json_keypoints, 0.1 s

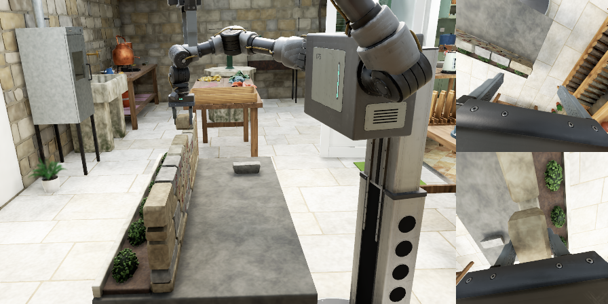R 533 -572 303, -1 -2 -100, 98 -18 -1, 56. L 544 141 671, 0 0 -100, 0 100 0, 110. Base. Camera 625 1062 702, -16 -93 -32, -98 18 -3
{"right": {"points": [534.8, -569.0, 422.5, 496.0, -564.7, 302.9, 570.7, -578.6, 302.3]}, "left": {"points": [544.5, 141.0, 790.9, 544.4, 206.0, 670.9, 544.4, 76.0, 670.9]}, "base": [0.0, 0.0, 0.000]}

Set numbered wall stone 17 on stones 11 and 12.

{"right": {"points": [535.8, -571.2, 392.2, 503.8, -568.3, 272.2, 566.6, -580.0, 272.2]}, "left": {"points": [543.5, 140.7, 791.1, 543.5, 205.7, 671.1, 543.5, 75.7, 671.1]}, "base": [0.1, 0.0, 0.000]}
